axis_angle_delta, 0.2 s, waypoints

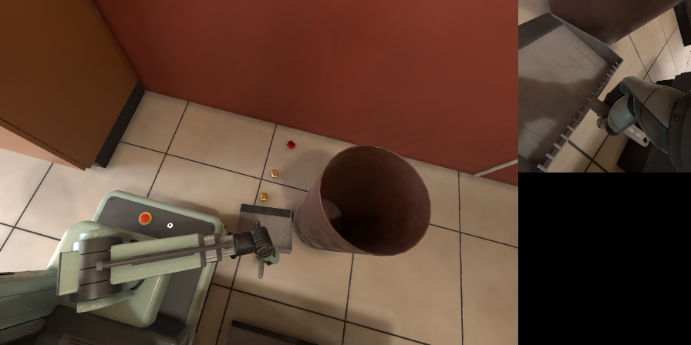R 184 -415 130, -35 34 -87, 8 -92 -39, 0, tips 17 34 122, 23 50 124, 5 40 118, -10 43 54. Camera 168 -349 1196, 33 3 -94, 25 -97 5

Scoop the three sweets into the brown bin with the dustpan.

position: 0.9 -0.2 -1.6; rotation: -0.83 0.19 0.52 1.4; thumb: 0.0 2.0 -0.7; index: -0.5 -1.9 -1.0; middle: -0.1 -0.2 -0.2; ring: 0.0 0.0 0.1
